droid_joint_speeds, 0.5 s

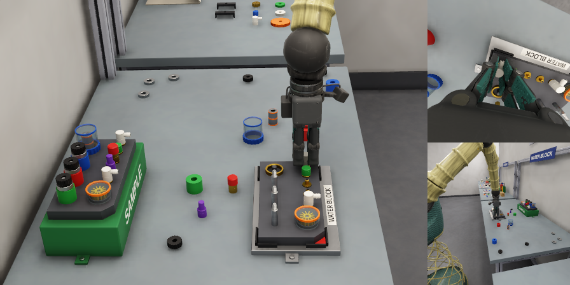R joints 135 13 22 112 -45 -36 73, 677 -119 921, 0 1 -100, 44 90 1, 13. Torso joints 640. Camera 1275 919 1684, -31 -80 -52, -92 39 -5

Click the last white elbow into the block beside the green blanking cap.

[-0.02, 0.01, 0.01, 0.00, -0.03, 0.00, 0.02, 0.94, 0.000]
